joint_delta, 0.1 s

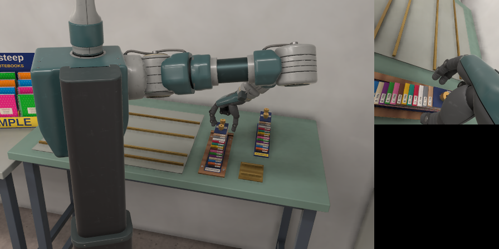R joints 64 117 -93 110 -45 45 101, 281 -455 111, 1 0 -100, 71 71 1, 59, tips 15 10 125, 24 84 126, 6 84 126, -10 40 66, -22 39 60. Torso joints 743. Base. Camera -854 7 768, 84 -24 -48, -25 -97 4

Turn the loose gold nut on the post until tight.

R510534480505514516465515t500492500i500508500m500508500r500500500l500500500 B500500500
